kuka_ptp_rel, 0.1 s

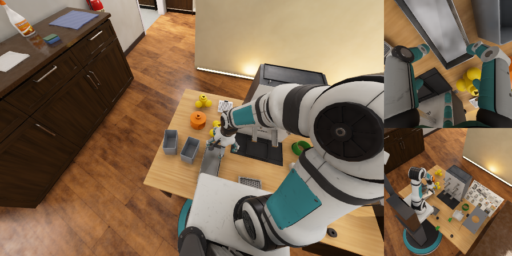R joints -26 8 141 -3 28 24, 370 146 118, 6 0 -100, 99 9 6, 121, tips 0 -69 147, 65 -21 146, 40 56 147, -40 56 147, -65 -21 147. Torso joints 604. Base. Head 16 58. Camera 6 206 815, 51 15 -85, 28 -96 0

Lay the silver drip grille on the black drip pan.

PTP_REL {A1 0.44, A2 2.02, A3 -3.34, A4 -0.16, A5 1.38, A6 2.77}
GRIP(121.7)
